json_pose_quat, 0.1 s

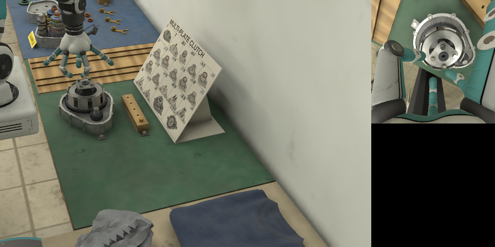R 350 273 963, 0 -1 -100, -32 -95 1, 55, tips 0 -36 139, 112 -37 129, 21 28 138, -21 28 139, -111 -36 131. Base. Camera 62 -1268 1859, 34 74 -58, 92 -38 6
{"arm": {"position": [0.350, 0.273, 0.963], "rotation": [0.003, 0.987, -0.162, 0.002], "gripper": 0.055, "thumb": [0.000, -0.036, 0.139], "index": [0.112, -0.037, 0.129], "middle": [0.021, 0.028, 0.138], "ring": [-0.021, 0.028, 0.139], "little": [-0.111, -0.036, 0.131]}, "base": [0.000, 0.000, 0.000]}

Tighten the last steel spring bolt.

{"arm": {"position": [0.350, 0.273, 0.960], "rotation": [0.007, 1.000, -0.018, 0.005], "gripper": 0.039, "thumb": [0.000, -0.027, 0.133], "index": [0.113, -0.037, 0.129], "middle": [0.015, 0.021, 0.132], "ring": [-0.015, 0.021, 0.133], "little": [-0.114, -0.037, 0.128]}}
